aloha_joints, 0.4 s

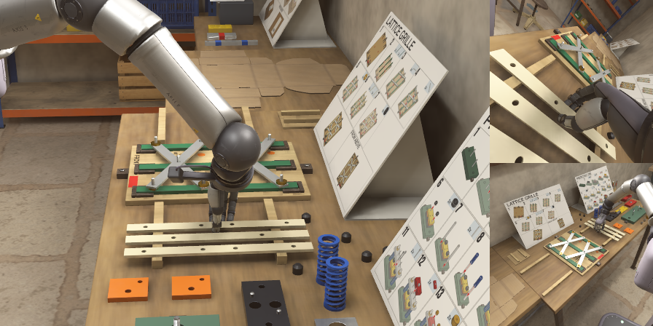R joints 127 45 -17 73 22 -66 -128, 413 -399 24, -10 3 -99, 31 95 0, 17, tips 13 24 104, 18 53 105, 3 54 105, -11 56 102. Torso joints 728. Base. Camera 71 -1491 628, 31 86 -40, 94 -33 1
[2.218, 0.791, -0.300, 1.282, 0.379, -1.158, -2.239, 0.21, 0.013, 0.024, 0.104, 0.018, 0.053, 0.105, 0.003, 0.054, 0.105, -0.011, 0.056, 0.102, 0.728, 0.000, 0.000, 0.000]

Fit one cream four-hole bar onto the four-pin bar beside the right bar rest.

[2.298, 0.763, -0.337, 1.326, 0.369, -1.169, -2.212, 0.03, 0.015, 0.043, 0.098, 0.017, 0.043, 0.102, 0.003, 0.049, 0.103, -0.010, 0.054, 0.101, 0.728, 0.000, 0.000, 0.000]
